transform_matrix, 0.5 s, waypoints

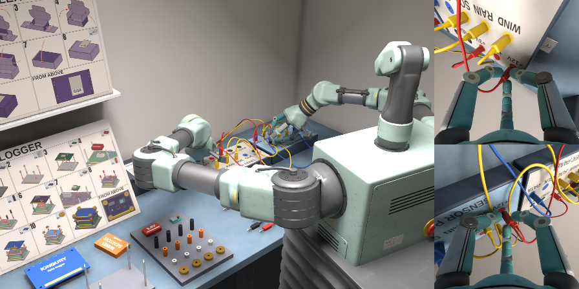R 699 -158 76, 39 53 -75, 32 69 65, 21, tips 0 -19 147, 16 9 147, -16 10 146. L 690 128 75, 57 -34 -75, -63 41 -66, 16, tips 0 15 145, 14 -7 145, -15 -7 145. Base. Camera -603 701 910, 78 -38 -49, -44 -90 0
right matrix: -0.863 0.320 0.390 0.699 0.495 0.686 0.533 -0.158 -0.097 0.653 -0.751 0.076; gripper: 0.021; thumb: 0.000 -0.019 0.147; index: 0.016 0.009 0.147; middle: -0.016 0.010 0.146
left matrix: -0.529 -0.631 0.568 0.690 -0.849 0.408 -0.337 0.128 -0.020 -0.660 -0.751 0.075; gripper: 0.016; thumb: 0.000 0.015 0.145; index: 0.014 -0.007 0.145; middle: -0.015 -0.007 0.145
base: 0.000 0.000 0.000

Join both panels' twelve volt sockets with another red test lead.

right matrix: -0.867 0.348 0.358 0.702 0.497 0.671 0.550 -0.156 -0.049 0.655 -0.754 0.093; gripper: 0.010; thumb: 0.000 -0.012 0.147; index: 0.012 0.006 0.147; middle: -0.012 0.007 0.146
left matrix: -0.529 -0.630 0.568 0.690 -0.848 0.408 -0.337 0.128 -0.019 -0.660 -0.751 0.092; gripper: 0.011; thumb: 0.000 0.014 0.147; index: 0.012 -0.007 0.146; middle: -0.012 -0.007 0.147
